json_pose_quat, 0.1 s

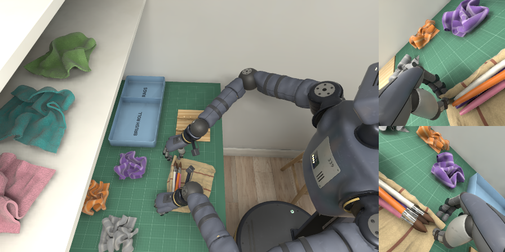R 604 -203 806, 0 0 -100, 100 7 0, 22, tips 15 29 124, 24 67 125, 6 66 125, -10 40 66, -21 39 59. L 618 26 796, -2 0 -100, -100 7 2, 3, tips 15 -39 122, 23 -58 124, 6 -57 124, -10 -40 58, -21 -40 53. Base. Camera 513 447 1840, 3 -63 -78, -100 -4 0
{"right": {"position": [0.604, -0.203, 0.806], "rotation": [0.001, -0.681, -0.732, 0.000], "gripper": 0.022, "thumb": [0.015, 0.029, 0.124], "index": [0.024, 0.067, 0.125], "middle": [0.006, 0.066, 0.125], "ring": [-0.010, 0.040, 0.066], "little": [-0.021, 0.039, 0.059]}, "left": {"position": [0.618, 0.026, 0.796], "rotation": [0.008, 0.681, -0.732, -0.005], "gripper": 0.003, "thumb": [0.015, -0.039, 0.122], "index": [0.023, -0.058, 0.124], "middle": [0.006, -0.057, 0.124], "ring": [-0.010, -0.040, 0.058], "little": [-0.021, -0.040, 0.053]}, "base": [0.000, 0.000, 0.000]}

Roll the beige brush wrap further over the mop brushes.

{"right": {"position": [0.604, -0.202, 0.806], "gripper": 0.017, "thumb": [0.015, 0.032, 0.124], "index": [0.024, 0.064, 0.125], "middle": [0.006, 0.063, 0.125], "ring": [-0.010, 0.040, 0.067], "little": [-0.021, 0.039, 0.060]}, "left": {"position": [0.619, 0.026, 0.797], "gripper": 0.002, "middle": [0.006, -0.057, 0.123], "ring": [-0.010, -0.042, 0.057], "little": [-0.021, -0.041, 0.052]}}
